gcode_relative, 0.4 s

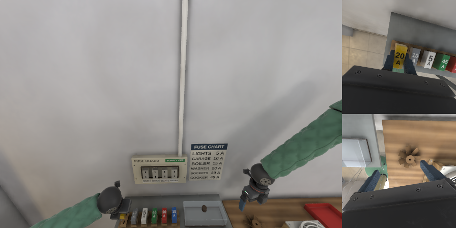R 413 -526 1024, 0 0 -100, 0 -100 0, 110. L 581 111 986, 32 -8 -94, -24 -97 0, 24. Camera 151 -28 1667, 90 -25 -35, -27 -96 0

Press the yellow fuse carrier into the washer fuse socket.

T1 G91 G1 X-0.6 Y0.1 Z0.3
T2 G91 G1 X-8.4 Y-32.1 Z33.5 A-4.0 B-15.7 C0.5 S0.2
